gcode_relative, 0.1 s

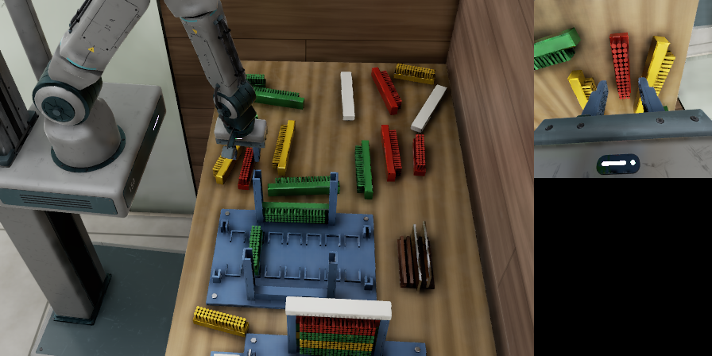R 393 94 867, 0 20 -98, -100 1 0, 44. Base. Camera 636 -889 1928, -13 65 -75, 99 15 -4

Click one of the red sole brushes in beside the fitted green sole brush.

G91 G1 X0.2 Y-0.2 Z-12.1
